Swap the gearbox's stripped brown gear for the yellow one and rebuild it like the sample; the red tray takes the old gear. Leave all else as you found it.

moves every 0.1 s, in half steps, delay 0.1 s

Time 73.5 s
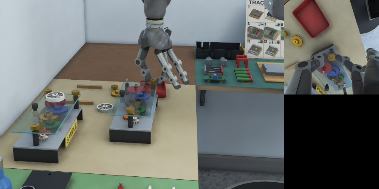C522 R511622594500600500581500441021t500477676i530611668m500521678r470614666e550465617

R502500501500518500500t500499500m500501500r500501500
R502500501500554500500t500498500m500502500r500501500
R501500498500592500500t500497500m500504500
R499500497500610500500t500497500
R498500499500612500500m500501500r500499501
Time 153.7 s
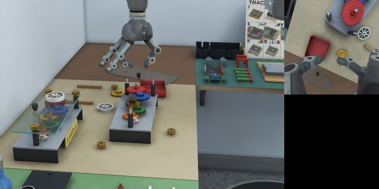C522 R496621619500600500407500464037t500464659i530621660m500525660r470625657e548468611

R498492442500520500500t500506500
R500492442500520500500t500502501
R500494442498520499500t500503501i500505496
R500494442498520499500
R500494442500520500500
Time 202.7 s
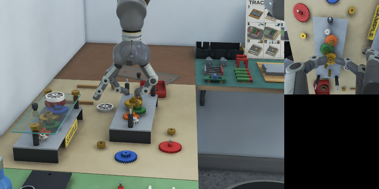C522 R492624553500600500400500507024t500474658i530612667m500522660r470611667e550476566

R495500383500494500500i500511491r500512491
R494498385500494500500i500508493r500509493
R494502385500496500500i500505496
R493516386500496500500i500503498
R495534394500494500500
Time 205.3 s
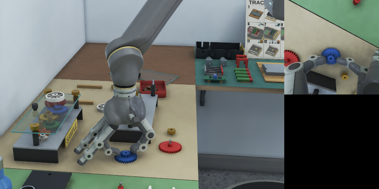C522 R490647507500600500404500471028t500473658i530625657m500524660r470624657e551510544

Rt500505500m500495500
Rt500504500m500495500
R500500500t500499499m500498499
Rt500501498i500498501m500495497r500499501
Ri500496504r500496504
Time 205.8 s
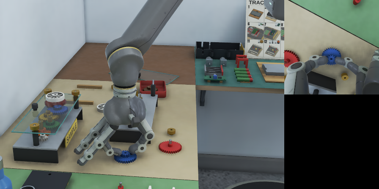C522 R490647506500600500404500471019t500477658i530624657m500519661r470624657e551511544

Rt500503499i500495505m500495498r500494505
Rt500504499i500492506m500494498r500493506
R500494500t500505498i500492506r500493505
R500488500i500494505m500492497r500492506
R500484500t500506497i500498501m500491496
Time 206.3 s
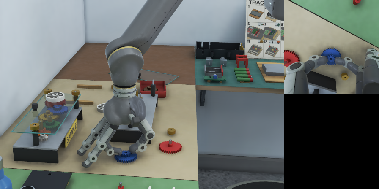C522 R490647506500600500404500471019t500477658i530611668m500519660r470616665e551510544

R500484500i500500499r500492505
R500488500i500499500r500492505
Rt500505498i500501499m500493497r500492505
Rt500503499i500504497m500495498r500494504
Ri500507495r500497501
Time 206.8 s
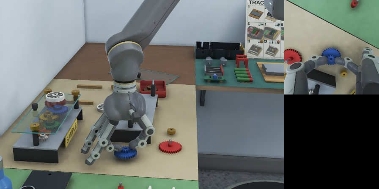C522 R490644506500600500404500471019t500477658i530604673m500519660r470605672e552508544

R499494502i500509494r500500499
R501470503500504500500r500502498
R502440507500508500500
R502414518500510500500r500501500
R505406532500510500500t500504498r500499501
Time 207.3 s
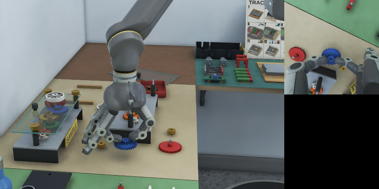C522 R490632508499600500403499475019t500477658i530609669m500519660r470604671e553496546

R508412552501510498500i500502498m500494497r500497502
R510428572501510498500t500505498i500501499m500493497r500495503
R511450590501512498500t500505497i500500499m500492496r500495503
R514470601501512498500t500506497i500501499m500491496r500495502
R514484606501510498500
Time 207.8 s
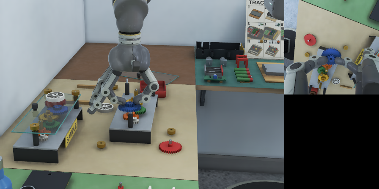C522 R493615529499600499401499486019t500477658i530605672m500519660r470599675e556474557

R513490607501510498500m500492496r500497501e498462544
R513492607503510499500t500504498m500494497r500498501
R514492606503510499500t500503498i500507495m500495498r500502499
R514498606501510498500i500508495r500505498
R514506606501510498500i500509494r500506497
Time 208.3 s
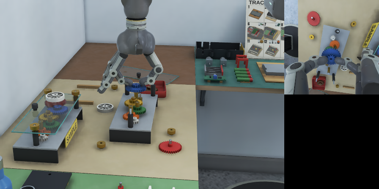C522 R496613555499600500400499494019t500477658i530603673m500519660r470597675e556466567

R512526594500510500500i500508494r500506497
R511544574500510500500i500505496
R507552545501508498500
R501546520503508499500
R500528504i500506496
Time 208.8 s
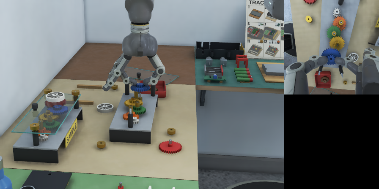C522 R499623575501600500400501503019t500477658i530607671m500519661r470603672e550468579

Rt500504498i500505497m500494497r500499500
R500498500499500502500i500503498m500493497r500496502
Rt500503498m500495497
Rm500495498r500499501
Ri500501499r500502499
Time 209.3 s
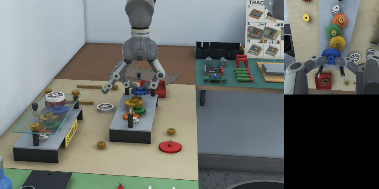C522 R499625575500600500400500504019t500477658i530611668m500519660r470600674e549470578

Ri500502499r500503498
R500500500500498500500t500503499r500503498
R500502500
R501506498500498500500
R500508500
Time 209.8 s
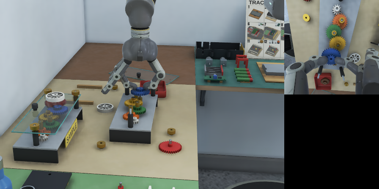C522 R499625575500600500400500503019t500477658i530611668m500519661r470604672e549471578

R502510501
R502512501
R500512500
R500510500
R500510500
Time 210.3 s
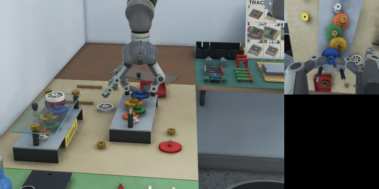C522 R499628575500600500400500503019t500477658i530611668m500519661r470604672e547473578

R500508500
hold
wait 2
Rt500502499m500498499
R500498500t500500499i500501500m500499500
Rt500498500m500502500
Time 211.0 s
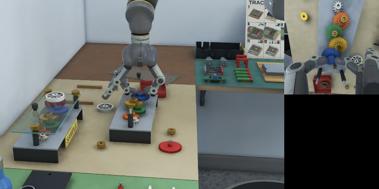C522 R499630575500600500400500503019t500477658i530611668m500519661r470604672e547474578

R500494500t500497500m500503500
R503482497500496500500t500495500m500505500
R507470488500494500500t500498500i500506496m500505500r500509494
R517472459500490500500i500510493r500514491
R528480431500488500500i500511492r500514491
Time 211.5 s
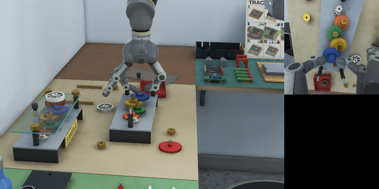C522 R500626574500600500400500501026t500473658i530612667m500523661r470605671e549471578

R535490413500488500500i500508493m500500499r500511492
R539494406500486500500r500508494
R540496404500486500500i500504497r500506495
R540496404500488500500
R539498406501488498500
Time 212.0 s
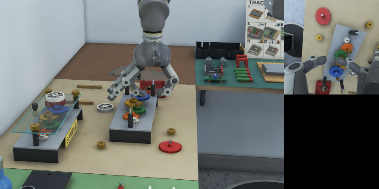C522 R509623551499600500401499488027t500473658i530624658m500524660r470624658e556467564

R539502406500486500500r500502498
R539516408500486500500i500502498
R534532414500486500500
R524558441498488499500
R514574467498490499500
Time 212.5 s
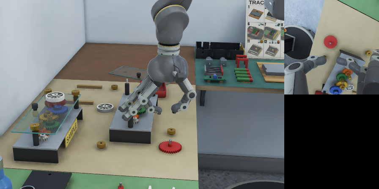C522 R520626525500600501403500476027t500473658i530623659m500524660r470622659e563472549

R505568487
R501550496
R502526501
R499508502
hold
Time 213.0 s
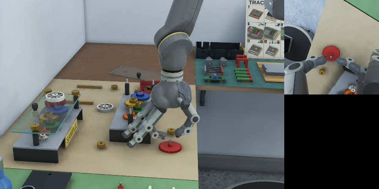C522 R521641520500600500404500471027t500473658i530623659m500524660r470622659e559484544

hold
R500502500500484500500
R499506502500472500500
R499514502500480500500
R499520502
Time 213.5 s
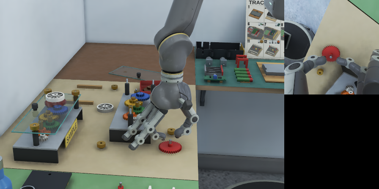C522 R521642521500600500408500461027t500473658i530623659m500524660r470622659e558485545

R502524501
R502522501
R500512500
hold
hold
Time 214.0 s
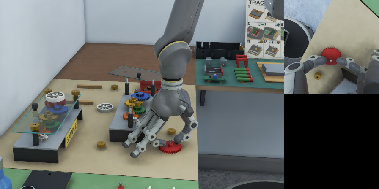C522 R521647521500600500409500458027t500473658i530623659m500524660r470622659e557489544

R500500500t500504500i500502498m500496500r500502498
R500502500t500505500m500495500
Rt500505500
Rt500504500m500495500r500503497
Rt500503500m500495500
Rt500503500m500495500
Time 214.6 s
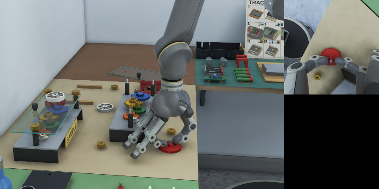C522 R521648521500600500409500459018t500478658i530622659m500519660r470621660e557489544

Rt500504499m500495500
Rt500504499m500495500
Rt500504499m500495500
Rt500499500m500499500
Rt500501499i500501499m500497498r500502498
Rt500502498i500498502m500496497r500499501
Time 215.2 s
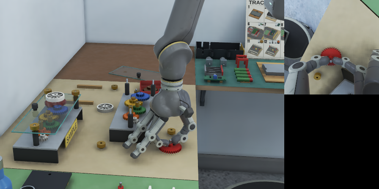C522 R521647521500600500409500459008t500481658i530622659m500513660r470621660e557489544

R500496500t500504498i500496504m500495497r500497503
R500488500i500495504r500496503
R499484502i500495503r500496503
R499484502i500494504m500495498r500495504
R500488500t500504498i500492506m500494497r500492505
Ri500492505m500493497r500492505
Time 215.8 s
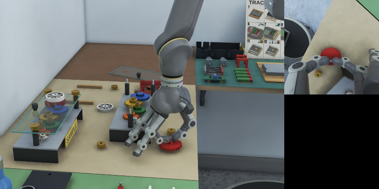C522 R521644521500600500409500459006t500482658i530613666m500512660r470615665e558486545

Ri500492505r500494504
Ri500494504r500492505
R500496500i500493504r500492505
R500468500r500494503
R499436502i500497502
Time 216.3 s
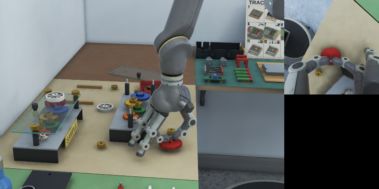C522 R521643521500600500409500459006t500482658i530603673m500512660r470602673e558484545

R498410506500504500500i500497501r500498501
R497398514500510500500r500496502
R486404533500514500500i500499500
R477420557501516498500i500497501
R467446582501518498500
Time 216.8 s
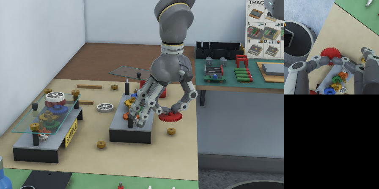C522 R520621524499600500407499464006t500482658i530598675m500512660r470598675e564467551

R460474596501518498500
R457494604501516498500
R457504604501516498500
R457506604500516500500
R460508602500518500500
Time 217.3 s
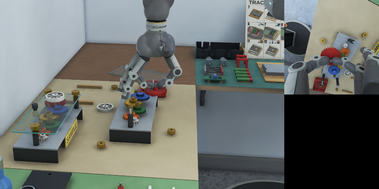C522 R510614550500600500402500480006t500482658i530596676m500512660r470597676e560461567

R460508602502518501500
R458510602502516501500
R460518596500516500500
R466530586500516500500
R477540556500514500500
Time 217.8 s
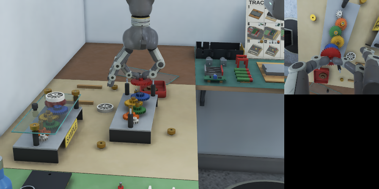C522 R498617578500600500400500496006t500482658i530596676m500512660r470597676e551465582

R491542524499512502500
R498526506501508503500
R500508500
hold
hold
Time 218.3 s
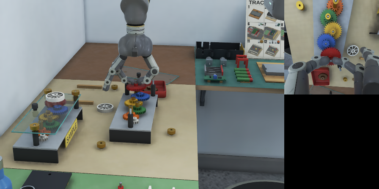C522 R495625585500600500400500505006t500482658i530596676m500512660r470597676e546471586

hold
R500502500
R500504500
R500508500
R500510500
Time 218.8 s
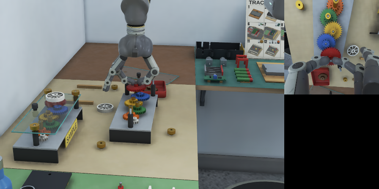C522 R495626585500600500400500505006t500482658i530596676m500512660r470597676e546472586

R500512500
R500508500
hold
hold
Rt500503499i500499500m500495498r500499500
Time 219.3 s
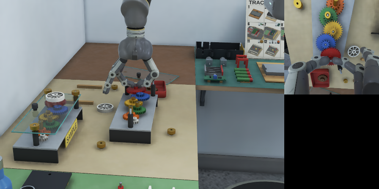C522 R495628585500600500400500505006t500482658i530596676m500512660r470597676e545473586

R500498500t500501500i500499500m500499500r500499500
R500496500t500499500i500501500m500501500r500501500
R500494500t500497500i500501500m500503500r500501500
R500484500t500496500m500504500
R500474500t500495500i500501499m500506500r500501499
R500468500t500498500i500508496m500505500r500508496e515478495
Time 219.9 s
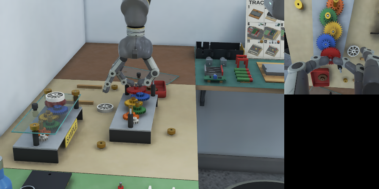C522 R495626585500600500400500505010t500480658i530596676m500514660r470597676e546472586

R500468500i500517490r500516491e515478495
R502478501t500501500i500517490m500502500r500516490e510486497
Ri500516489r500512491
Ri500513491r500506495
Ri500510492r500508494
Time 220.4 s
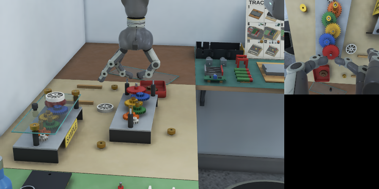C522 R495619585499600500400499505017t500478658i530614666m500519660r470611668e549467585

Ri500506495r500509493
Rt500492508m500508507r500507495
Rt500471519i500502498m500530518r500506495
Rt500448521m500549520r500505495
Rt500441512m500557511r500506495
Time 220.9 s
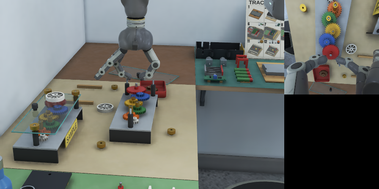C522 R495619585500600500400500505033t500471666i530624658m500528668r470619662e549467585

Rt500452501
Rt500471496m500526497
hold
Rt500495498
R499498502t500503499m500497499
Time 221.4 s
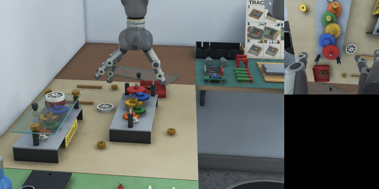C522 R495619585500600500400500505152t500408676i530624657m500590678r470625657e549467585

R500484506500492500500t500511500m500489500
R501470515500484500500t500511499m500489499
R501474530500482500500t500510499m500489499
R500486545498482499500t500508499m500489499
R501498554499482497500t500507500m500488500
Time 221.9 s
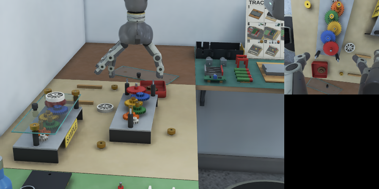C522 R495615590499600500400499494132t500420676i530624657m500576678r470625657e551463591

R501506556500482500500t500507500m500487500
R501512554500482500500t500507500m500487501
R501514554500482500500t500507499m500487500
R501514556500482500500t500508499m500488500
R501512556500482500500t500508500m500488500
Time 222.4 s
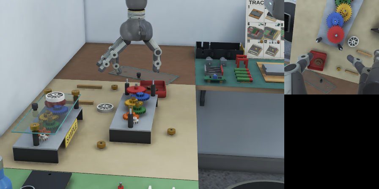C522 R495617605500600500403500476103t500430676i530624657m500557678r470625657e549465603

R501512556500482500500t500509500m500488500
R501512556500482500500t500510500m500488500
R501514556500482500500t500510500m500488500
R501514556500482500500t500510500m500488500
R501512554500482500500t500510500m500488500
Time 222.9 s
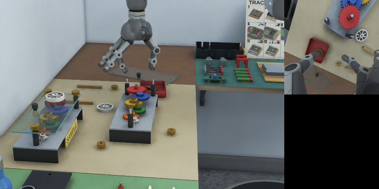C522 R496620619500600500408500461077t500441676i530624657m500541678r470625657e548468613

R501512554500482500500t500511500m500488500
R501514556502482501500t500512500m500495500
R501514554501482503500t500512500m500495500
R501512554499482502500t500512500
R503512556500482500500t500512500m500498500
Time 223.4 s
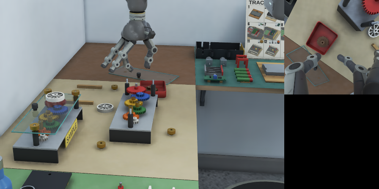C522 R496624636500600500418500443046t500458676i530624657m500528678r470625657e548472627

R501512556500482500500t500512500
R501512554500482500500t500502499i500499501m500496499r500499501
R501514554500482500500t500503499i500495504m500492498r500496503
R503514556500482500500t500501500i500501500m500499500r500499500
R501512556500482500500t500505499i500499501m500497499r500499500
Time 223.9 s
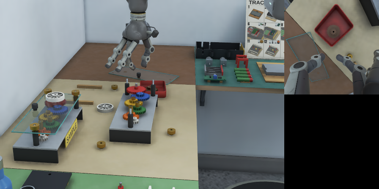C522 R496628651500600500429500429031t500467675i530622659m500522677r470622659e550478639

R501514554500482500500t500502500i500503498m500505501r500503498
R501514554502482501500i500501500m500501500
R499514553502482501500t500502501i500501499m500504501
R501516549500482500500
R501520543499482502500
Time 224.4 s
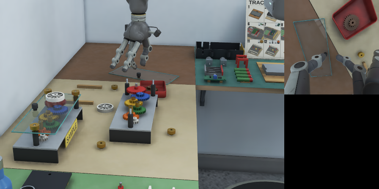C522 R496631665500600500442500419031t500470675i530624657m500524677r470625657e552483647

R501526530499484502500
R501528515500488500500
R499518504502492501500
hold
R500500500
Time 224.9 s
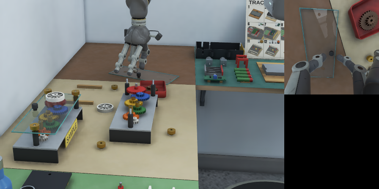C522 R496638671500600500453500412030t500472676i530625657m500526678r470625657e553489653

hold
hold
hold
R502512501
R502526501
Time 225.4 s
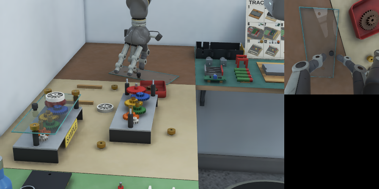C522 R496638672500600500453500412030t500472676i530625657m500526678r470625657e552489653

R500528500
R501520498
R501510498
hold
hold
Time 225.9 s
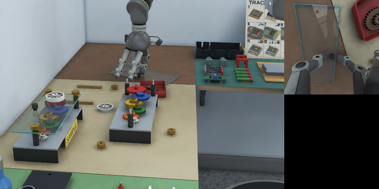C522 R497643671500600500453500412030t500472676i530625657m500526678r470625657e551494653

hold
R500502500t500505500m500495500
hold
Rt500505500
Rt500505500m500495500
Rt500505500m500495500
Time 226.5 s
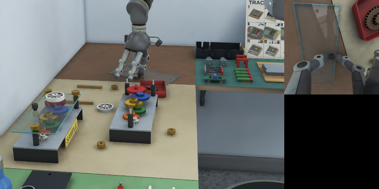C522 R496644671500600500453500412022t500476676i530625657m500521678r470625657e551494653

Rt500505500
Rt500505500m500495500
Rt500505498i500499501m500493498
Rt500515494i500494505m500478490r500497503
Rt500524488i500493506m500464480r500493506
R500494500t500527486i500492506m500460476r500492506
